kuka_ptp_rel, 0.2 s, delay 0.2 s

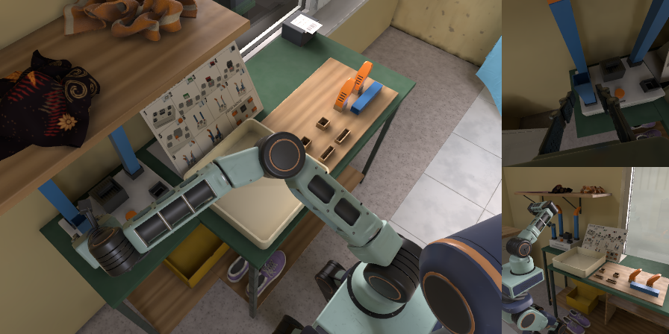R joints -2 58 76 83 79 -76 86, 632 381 243, 70 0 -72, 1 -100 1, 50. Torso joints 314. Base. Camera 96 402 1095, 36 -41 -84, -75 -66 0

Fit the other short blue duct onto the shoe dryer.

PTP_REL {A1 0.39, A2 -2.51, A3 1.75, A4 0.83, A5 2.36, A6 -1.64, A7 -0.15}
